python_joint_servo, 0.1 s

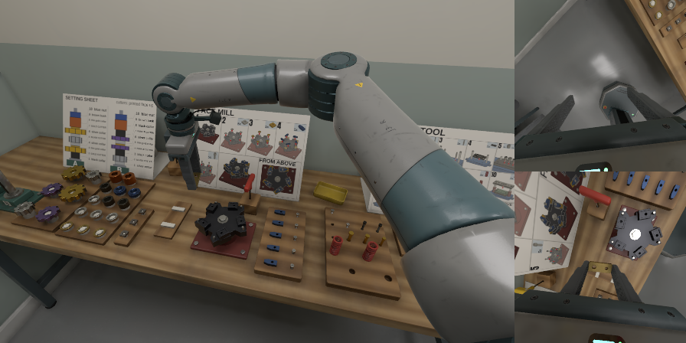R joints 103 18 -104 80 -82 81 -4, 706 -77 984, 10 -4 -99, -90 43 -10, 55. L joints 110 76 -78 128 -65 111 -98, 391 403 1125, 0 0 -100, 41 -91 0, 128. Torso joints 683. Base. Camera 135 -31 1422, 73 -32 -61, -39 -92 0
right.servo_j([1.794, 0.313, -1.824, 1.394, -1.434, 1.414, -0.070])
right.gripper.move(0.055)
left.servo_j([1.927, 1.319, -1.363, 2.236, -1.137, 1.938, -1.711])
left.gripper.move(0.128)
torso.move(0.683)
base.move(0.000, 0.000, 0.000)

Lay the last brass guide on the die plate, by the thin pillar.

right.servo_j([1.807, 0.461, -1.825, 1.530, -1.415, 1.424, -0.228])
right.gripper.move(0.045)
left.servo_j([1.928, 1.319, -1.363, 2.236, -1.137, 1.939, -1.712])
